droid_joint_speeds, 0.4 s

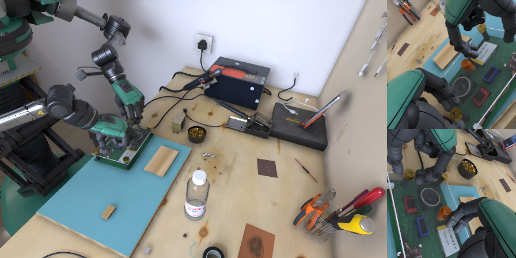R joints 49 24 -44 94 49 -71 -8, 548 -29 61, 1 -1 -100, 63 78 0, 47, tips 15 16 124, 24 78 125, 6 78 125, -10 41 65, -22 40 58. L joints 56 46 -64 116 33 -71 51, 502 94 62, 1 -1 -100, -97 24 -1, 20, tips 16 -29 124, 24 -64 125, 7 -64 125, -9 -40 66, -21 -39 59. Torso joints 219. Base. Camera 926 -399 558, -27 72 -64, 91 41 7

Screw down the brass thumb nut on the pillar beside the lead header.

[0.00, 0.00, 0.00, 0.00, 0.00, 0.00, 0.00, 0.50, 0.000, 0.000, 0.000, 0.000, 0.000, 0.000, 0.000, 0.000, 0.000, 0.000, 0.000, 0.000, 0.000, 0.000, 0.000, 0.00, 0.00, 0.00, 0.00, 0.00, 0.00, 0.00, 0.92, -0.001, -0.016, 0.000, 0.000, 0.017, 0.000, 0.000, 0.023, 0.000, 0.000, 0.000, 0.000, 0.000, 0.000, 0.000, 0.000, 0.000, 0.000, 0.000]
